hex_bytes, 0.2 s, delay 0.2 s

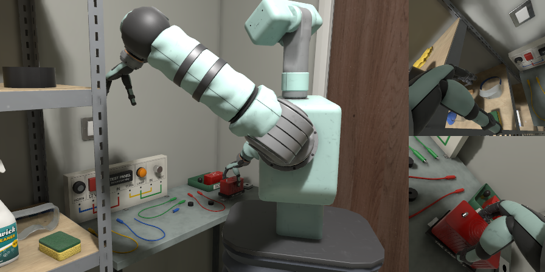R 132 492 1476, 0 100 0, -73 0 69, 66, tips 13 0 104, 18 79 106, 3 78 105. L -247 85 961, 0 100 0, 98 0 -22, 81, tips 13 10 103, 18 -89 104, 3 -90 105. Base. Camera 564, 0 18 98, 100 -2 0

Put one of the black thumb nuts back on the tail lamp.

82480470580280381D2BD800800800800800800800800800800800800800800800000800800800800800800800800800800800800
